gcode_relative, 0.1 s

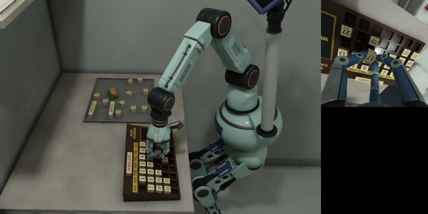R 373 335 88, 3 6 -100, 17 98 6, 19, tips 0 -29 148, 9 6 148, -9 7 148. Base. Camera 443 1186 960, -7 -80 -60, -100 7 2

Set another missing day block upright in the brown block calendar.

G91 G1 X-0.8 Y8.7 Z-1.7 A0.1 B-0.4 C2.3 S4.1
